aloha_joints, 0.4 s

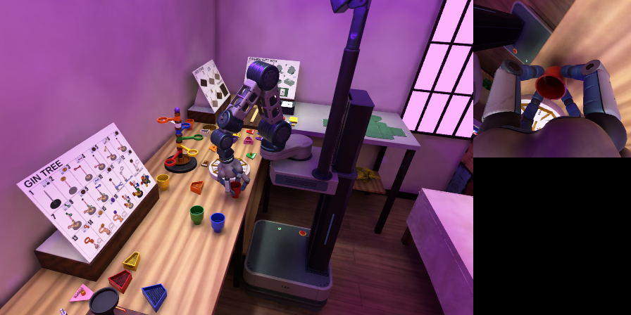R joints -46 -1 13 136 -2 46 53, 307 276 52, -20 -17 -96, 98 -11 -18, 47, tips 0 -33 156, 34 0 156, 0 33 157, -32 0 156. Torso joints 592. Base. Camera 102 1253 802, 18 -84 -51, -97 -23 4
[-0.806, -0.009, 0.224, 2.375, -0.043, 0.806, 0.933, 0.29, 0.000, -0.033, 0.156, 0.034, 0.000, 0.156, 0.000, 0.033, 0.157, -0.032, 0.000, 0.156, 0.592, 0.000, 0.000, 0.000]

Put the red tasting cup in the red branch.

[-0.777, -0.007, 0.112, 2.323, -0.041, 0.969, 0.909, 0.20, 0.000, -0.021, 0.152, 0.013, 0.000, 0.148, 0.000, 0.012, 0.147, -0.012, 0.000, 0.147, 0.592, 0.000, 0.000, 0.000]
